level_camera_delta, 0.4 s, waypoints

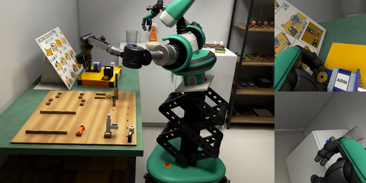R 89 325 2098, 0 100 0, -69 0 72, 26, tips 15 26 124, 24 68 125, 7 67 125, -10 40 66, -22 39 59. L -277 463 1482, 14 98 11, 60 1 -80, 17, tips 15 -30 124, 23 -63 124, 5 -62 124, -10 -41 61, -21 -40 55. Base. Camera 1378, 1 38 92, 100 -3 0

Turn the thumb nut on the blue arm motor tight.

R499501501500500500500t500500500r500500500l500500500 L498501502499591500485t500484495i500505499m500505498r500499496l500500497 B500500500
